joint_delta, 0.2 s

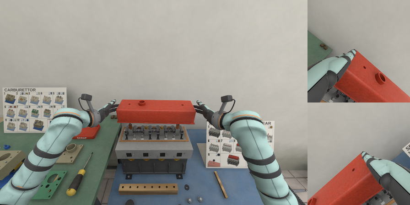R joints 35 29 -2 123 68 -88 136, 530 -133 1157, 36 92 -15, 83 -39 -39, 26, tips 47 87 62, 23 121 81, 4 130 85. L joints 36 39 -8 121 69 -77 136, 535 132 1155, 33 -93 -16, -85 -37 39, 25, tips 46 -87 63, 23 -121 81, 4 -129 85. Torso joints 290. Base. Head 1 27. Camera 129 1 1442, 85 1 -52, 1 -100 0

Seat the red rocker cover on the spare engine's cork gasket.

R503493497487528530460485i502487512m503468522 L504492495488530531456485t500500500i502515512m503530522 B500500500 E500500
